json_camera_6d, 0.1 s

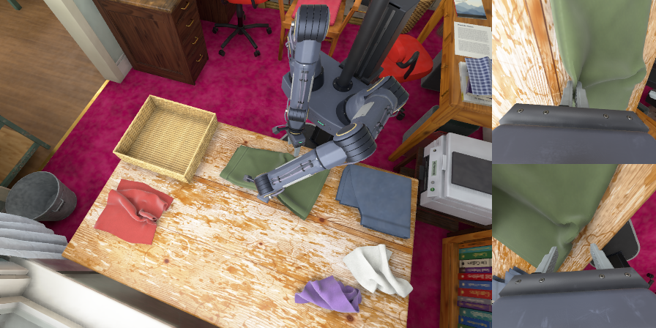R 219 -75 1114, 8 56 83, -26 -79 56, 64. L 107 115 1051, 17 19 97, 48 -87 9, 5. Base. Camera 1837, -4 -41 -91
{"right": {"position": [0.219, -0.075, 1.114], "rotation": [-0.963, 0.257, -0.080, -0.257, -0.790, 0.557], "gripper": 0.064}, "left": {"position": [0.107, 0.115, 1.051], "rotation": [-0.859, -0.451, 0.241, 0.482, -0.872, 0.086], "gripper": 0.005}, "base": [0.000, 0.000, 0.000]}

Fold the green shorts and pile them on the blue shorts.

{"right": {"position": [0.220, -0.073, 1.112], "rotation": [-0.994, 0.107, -0.018, -0.098, -0.812, 0.576], "gripper": 0.064}, "left": {"position": [0.107, 0.115, 1.051], "rotation": [-0.859, -0.451, 0.241, 0.482, -0.872, 0.086], "gripper": 0.004}, "base": [0.000, 0.000, 0.000]}
